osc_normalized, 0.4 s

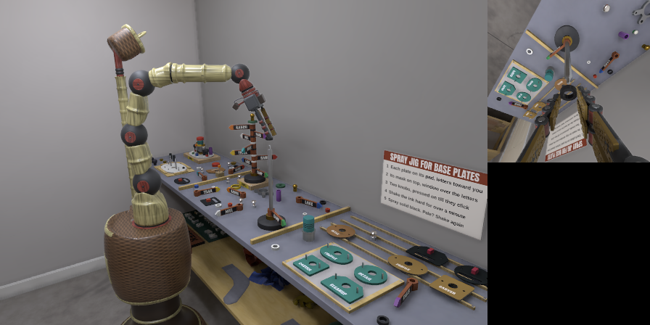R 556 -203 426, 36 -21 -91, 52 86 1, 31. Base. Camera 23 -1661 761, 26 92 -28, 96 -29 -5

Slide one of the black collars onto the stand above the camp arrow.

[0.001, 0.001, -0.111, 0.000, 0.000, 0.000, 0.61, 0.000, 0.000, 0.000]
